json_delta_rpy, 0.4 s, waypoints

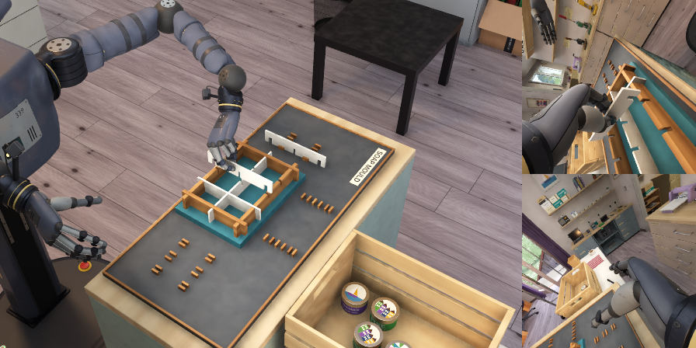R 516 -138 325, 63 66 -41, 71 -71 -5, 96, tips 15 -12 123, 21 106 124, 4 106 125, -13 107 122, -28 104 102. L 519 310 117, 48 -10 -87, 9 99 -6, 0, tips 15 -40 125, 24 -55 126, 6 -55 126, -10 -43 56, -22 -42 51. Camera 1234 -667 1273, -38 60 -70, 85 53 -1

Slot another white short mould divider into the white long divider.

{"right": {"position": {"x": 0.7, "y": -1.1, "z": -0.6}, "rotation": {"roll": 0.0, "pitch": 0.1, "yaw": 0.0}}, "left": {"position": {"x": 0.3, "y": 4.2, "z": -5.7}, "rotation": {"roll": 0.3, "pitch": 0.1, "yaw": 0.1}, "thumb": {"thumb_x": 2.1, "thumb_y": -18.1, "thumb_z": -7.0}, "index": {"index_x": -2.1, "index_y": 8.1, "index_z": -3.2}, "middle": {"middle_x": -0.3, "middle_y": 9.3, "middle_z": -4.4}, "ring": {"ring_x": -0.2, "ring_y": -0.3, "ring_z": -0.3}, "little": {"little_x": 0.4, "little_y": 0.0, "little_z": 0.0}}}
